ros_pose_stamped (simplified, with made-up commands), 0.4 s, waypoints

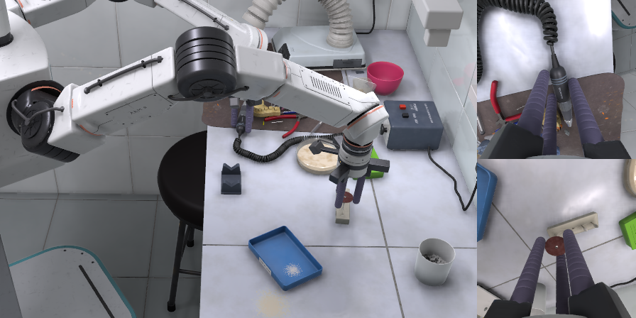R 629 -528 68, 0 5 -100, 22 97 5, 36. L 626 -119 19, -3 -5 -100, -77 64 0, 38. Camera -247 -1356 1153, 44 63 -64, 83 -55 3
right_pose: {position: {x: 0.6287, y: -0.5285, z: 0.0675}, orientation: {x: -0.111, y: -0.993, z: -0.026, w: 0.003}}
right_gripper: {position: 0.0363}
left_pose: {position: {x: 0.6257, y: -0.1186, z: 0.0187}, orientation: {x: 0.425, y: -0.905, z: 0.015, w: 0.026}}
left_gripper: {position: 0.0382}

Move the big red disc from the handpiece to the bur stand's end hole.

right_pose: {position: {x: 0.6286, y: -0.5283, z: 0.0674}, orientation: {x: -0.111, y: -0.993, z: -0.026, w: 0.003}}
right_gripper: {position: 0.0305}
left_pose: {position: {x: 0.6260, y: -0.1190, z: 0.0150}, orientation: {x: 0.424, y: -0.905, z: 0.015, w: 0.024}}
left_gripper: {position: 0.0564}
